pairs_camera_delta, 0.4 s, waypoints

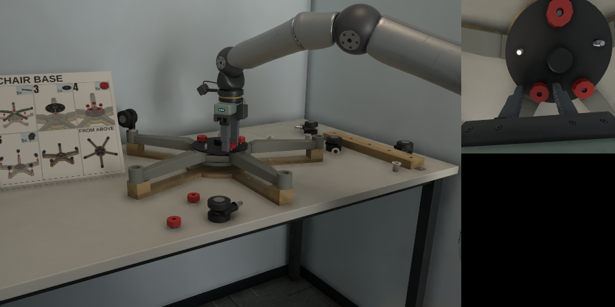R -2 -25 1225, -1 95 30, 41 -27 87, 48. Camera 427, 1 -95 -30

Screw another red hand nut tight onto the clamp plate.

position x=+1 y=-7 z=-2 rotation rx=+0.0 ry=-0.2 rz=-0.1
